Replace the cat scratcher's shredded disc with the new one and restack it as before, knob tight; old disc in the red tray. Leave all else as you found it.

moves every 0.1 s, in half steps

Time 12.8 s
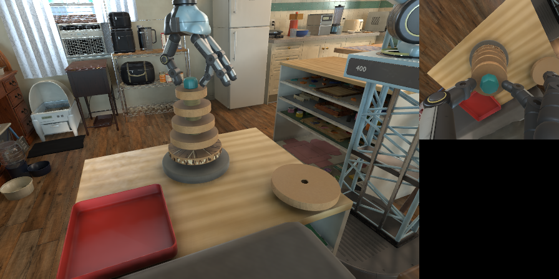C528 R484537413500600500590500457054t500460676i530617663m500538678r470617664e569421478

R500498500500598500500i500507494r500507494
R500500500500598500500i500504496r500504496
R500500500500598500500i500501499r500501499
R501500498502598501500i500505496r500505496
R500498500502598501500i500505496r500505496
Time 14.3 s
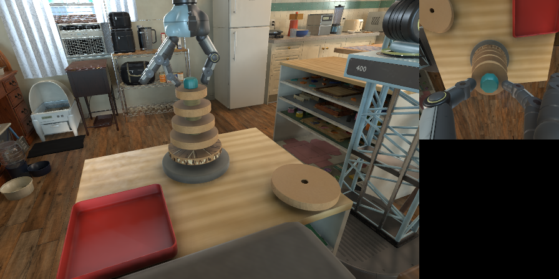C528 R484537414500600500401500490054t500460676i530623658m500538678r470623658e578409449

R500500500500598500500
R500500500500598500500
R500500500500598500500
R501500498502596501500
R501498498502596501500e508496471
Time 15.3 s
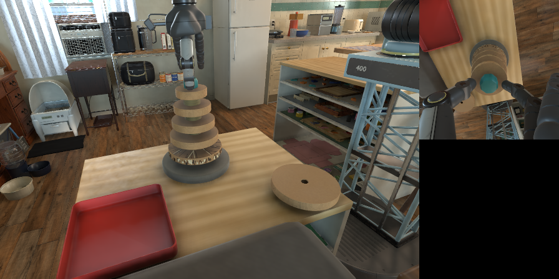C528 R484537413500600500504500600054t500460676i530623658m500538678r470623658e582408431

hold
hold
hold
Rt500503500m500497500
Rt500506500m500493500
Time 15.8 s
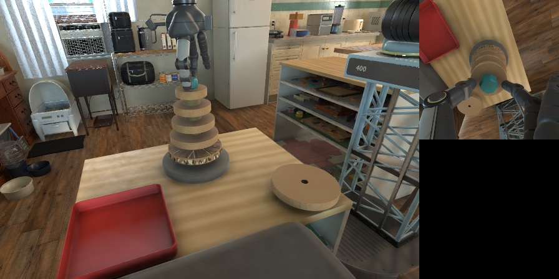C528 R484537413500600501514499599052t500461676i530623658m500536678r470623658e582408430

Rt500510500m500490500
Rt500511500m500489500
Rt500506499i500500499m500491498r500500499
Rt500515495i500497502m500478492r500497502
Rt500524491i500494505m500464484r500494505
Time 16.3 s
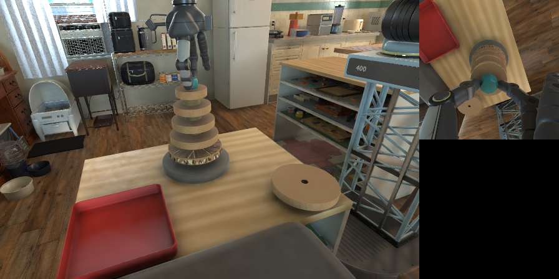C528 R484537413500600501514499599034t500470675i530618663m500527677r470618663e582408430

Rt500526490i500494505m500462482r500494505
R500498500500480500500t500527490i500495504m500461482r500495504
R500498500498444499500i500495503r500495503
R500498500498414499500i500495503r500496503
R501498502500402500500r500497502
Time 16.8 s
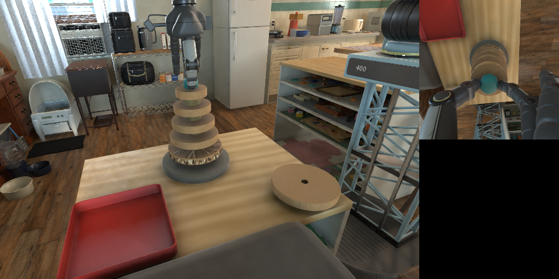C528 R484537413500600500472500596032t500471675i530609669m500526677r470610669e581408433

R501498502500400500500i500494504r500495503
R501498502498402499500i500493504r500498501e492500543
R501498502498402499500r500498501
R501498502498402499500r500497502
R502498501500402500500i500497501r500496502
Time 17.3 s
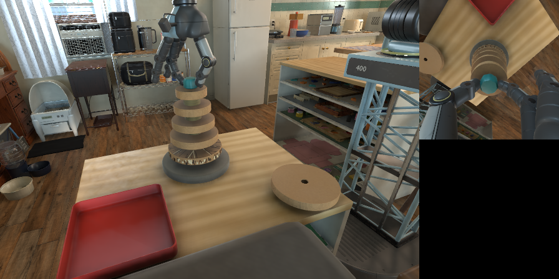C528 R484537413500600500409500541032t500471675i530601674m500526677r470605672e579408442

R501498502500402500500i500497501
R501498502500400500500i500496502r500498501
R499498502499400498500i500496502r500497502e489508545
R499498502499402498500
R499498502498402499500
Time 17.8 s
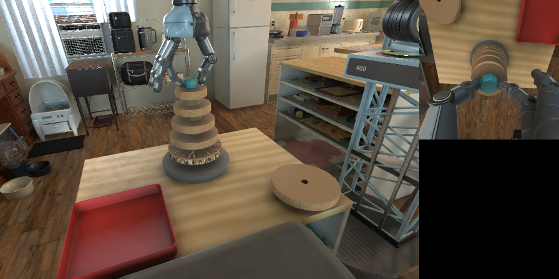C528 R484537413500600500410500457032t500471675i530596676m500526677r470601674e577409451

R501496502500402500500i500498500r500500499
R499498502500402500500
R499498502501402498500i500499500r500500499e488514542
R499496502500402500500r500496502
R499498502500402500500r500494503
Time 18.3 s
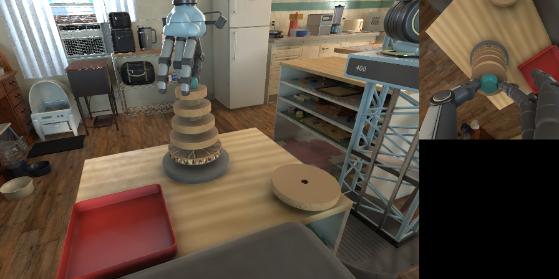C528 R484537413500600500474500404032t500471675i530594676m500526677r470598675e574412461

R499496502500402500500
R499498502501400498500
R499498502501400498500e485522544
R499498502500402500500
R499498502500402500500
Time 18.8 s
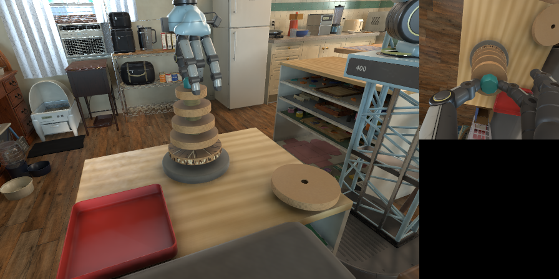C528 R484537413500600500557500418032t500471675i530594676m500527677r470595677e571417471

R500496500500402500500
R500498500500402500500
R500498500500402500500e484530541
R500498500500402500500
R500496500500402500500
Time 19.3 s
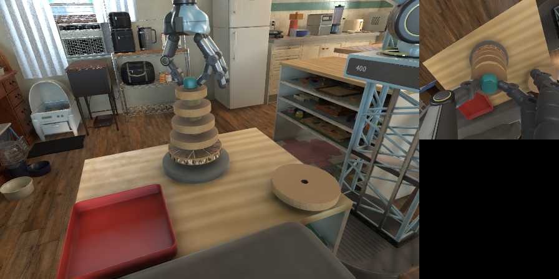C528 R484537413500600500599500489032t500471675i530594676m500527677r470595677e568423481

R500498500500400500500
R500498500500400500500
R500496500500402500500e485536537
R500496500500422500500
R500498500500460500500
